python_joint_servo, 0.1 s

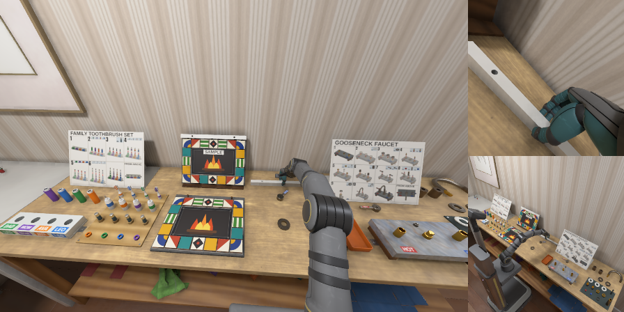R joints 10 48 4 64 5 32 -14, 677 -56 25, 0 0 -100, 100 2 0, 19, tips 13 23 104, 18 55 106, 3 55 106. Torso joints 364. Base. Camera 29 164 615, 83 6 -55, 7 -100 0
arm.servo_j([0.181, 0.829, 0.073, 1.124, 0.093, 0.551, -0.236])
arm.gripper.move(0.019)
arm.move_thumb(0.013, 0.023, 0.104)
arm.move_index(0.018, 0.055, 0.106)
arm.move_middle(0.003, 0.055, 0.106)
torso.move(0.364)
base.move(0.000, 0.000, 0.000)

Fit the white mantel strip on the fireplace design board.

arm.servo_j([0.181, 0.830, 0.073, 1.125, 0.093, 0.550, -0.235])
arm.gripper.move(0.016)
arm.move_thumb(0.013, 0.026, 0.103)
arm.move_index(0.018, 0.054, 0.105)
arm.move_middle(0.003, 0.054, 0.105)
